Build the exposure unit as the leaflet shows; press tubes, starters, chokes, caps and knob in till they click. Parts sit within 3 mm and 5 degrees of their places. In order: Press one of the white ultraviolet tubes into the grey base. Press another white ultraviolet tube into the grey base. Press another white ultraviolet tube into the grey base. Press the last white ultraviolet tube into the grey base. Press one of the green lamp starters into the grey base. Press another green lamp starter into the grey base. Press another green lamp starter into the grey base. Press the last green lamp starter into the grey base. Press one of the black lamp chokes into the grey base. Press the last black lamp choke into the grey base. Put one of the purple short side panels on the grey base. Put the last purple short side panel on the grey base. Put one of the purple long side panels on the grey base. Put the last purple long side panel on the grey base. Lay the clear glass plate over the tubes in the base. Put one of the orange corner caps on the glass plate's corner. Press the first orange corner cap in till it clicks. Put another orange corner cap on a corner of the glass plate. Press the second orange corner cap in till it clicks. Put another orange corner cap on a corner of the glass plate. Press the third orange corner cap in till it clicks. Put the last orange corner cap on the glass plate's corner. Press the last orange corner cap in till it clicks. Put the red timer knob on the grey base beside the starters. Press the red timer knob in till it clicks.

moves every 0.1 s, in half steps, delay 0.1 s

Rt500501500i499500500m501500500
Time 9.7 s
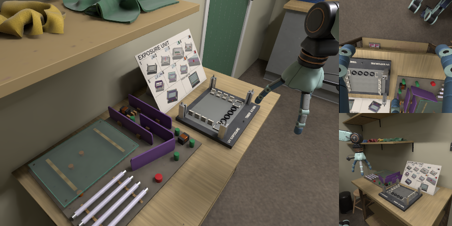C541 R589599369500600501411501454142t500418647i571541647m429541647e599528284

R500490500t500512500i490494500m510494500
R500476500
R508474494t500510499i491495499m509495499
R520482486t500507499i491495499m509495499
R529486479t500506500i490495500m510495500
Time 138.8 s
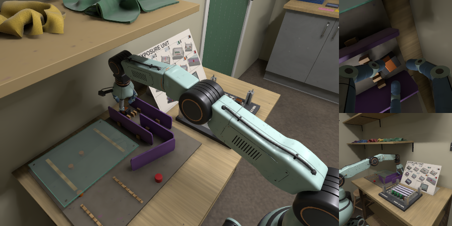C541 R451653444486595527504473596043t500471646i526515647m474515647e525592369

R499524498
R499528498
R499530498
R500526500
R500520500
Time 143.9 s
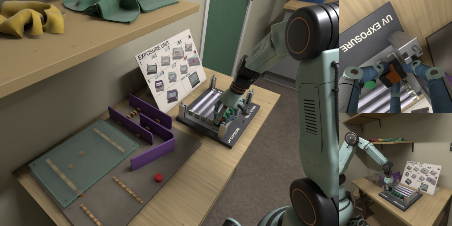C541 R558655416473596493404474514027t500479646i518510646m480511646e575537356

hold
hold
R498502501499500498500
R498506504497500497500
R500506503
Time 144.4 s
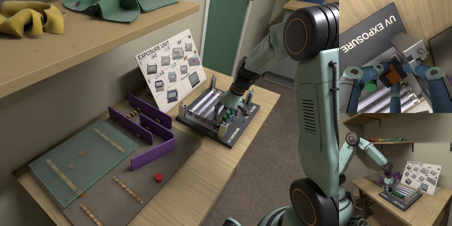C541 R558656417474596492404475512027t500479646i518510646m480511646e575538357

R500504500t499519490i476488486m527483483
R502504499
R500506500
R500508500
R500512500
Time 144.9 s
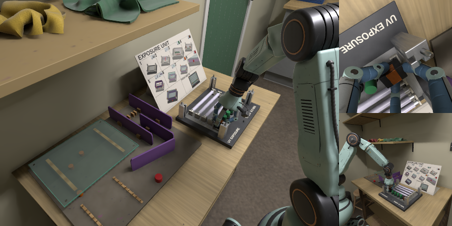C541 R558657417474596491404475513027t500479645i518511646m480511646e575539358

R500514500
hold
R498514501t499518491m525483484
hold
Ri475485485m526485485
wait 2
R498510501
R498506501
R498502501
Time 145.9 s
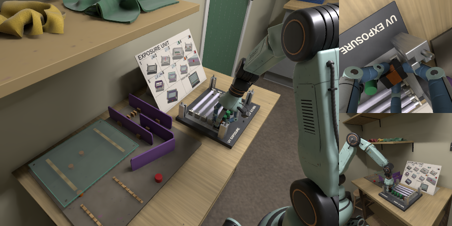C541 R558657417474596491404475513027t500480645i518511645m481512646e575539359

R498498501
R500494500
R501490502
hold
hold
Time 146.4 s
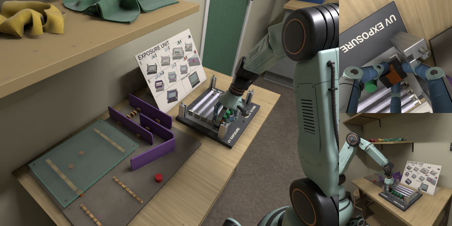C541 R558656417474596491404476513027t500479645i518510645m480512646e575539358

hold
R499498498499500498500
R499498496500500497500
R499500498500500497500
R500504500
R500506500
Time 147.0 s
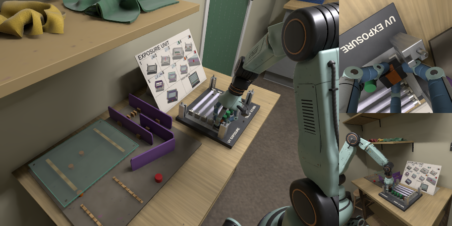C541 R558656416476597491404477513027t500479645i518510645m480512646e575538358

R500508500
R500510500
R500510500
R500510500
R500510500
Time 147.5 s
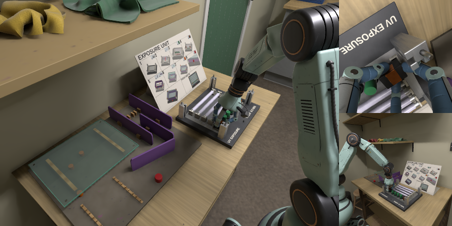C541 R558657416476597491404477513026t500479645i518510645m481512645e575539358

Rt500519490i475488485m523484486
hold
hold
R498504501
R498500501
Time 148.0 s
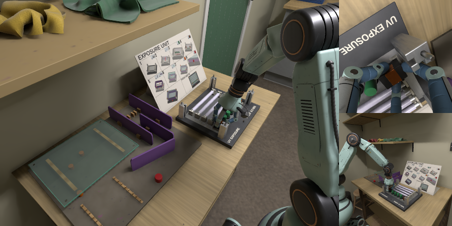C541 R558658416476597491404477513026t500479645i518509645m482512645e575539359

R498498501
R500494500
R500492500
R500490500
hold
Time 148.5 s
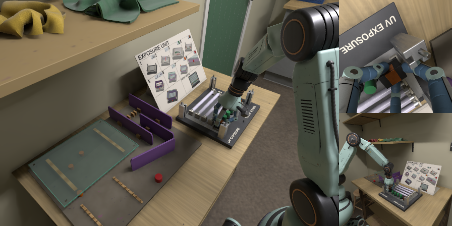C541 R558657416476597491403477513026t500479645i517510645m481512645e575539358

hold
hold
R500498500500500497500
R500498500499500493500
R500500500
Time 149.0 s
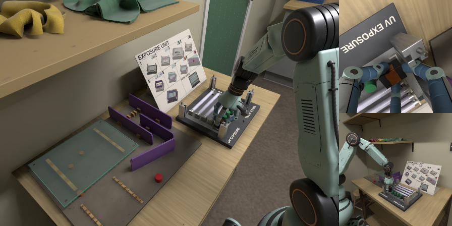C541 R558656416477597491403478513026t500479645i517510645m481512646e575538357

R500504500
R500506500
R500508500
R500508500
R500508500
